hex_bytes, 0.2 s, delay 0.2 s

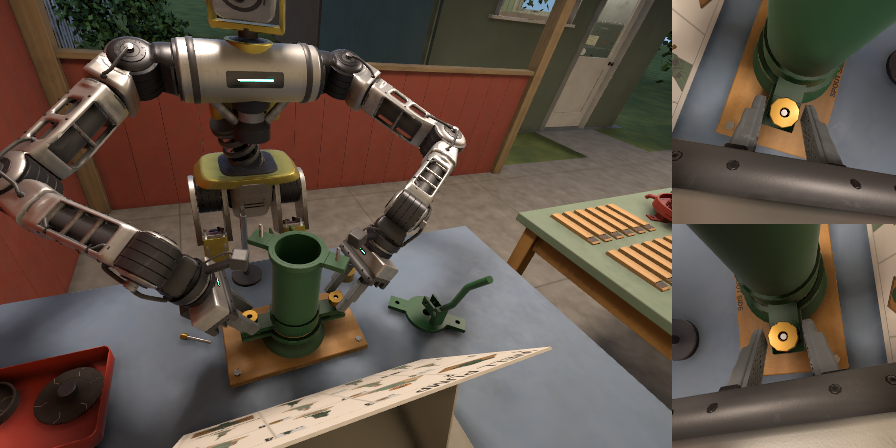R -102 485 373, 51 82 25, 44 0 -90, 38. L 55 485 435, -50 82 -27, -47 1 88, 38. Base. Camera 570, 6 58 81, 99 -11 0

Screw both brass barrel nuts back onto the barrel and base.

808806804A5581048BA7780B808804A757FB48EA77800800800
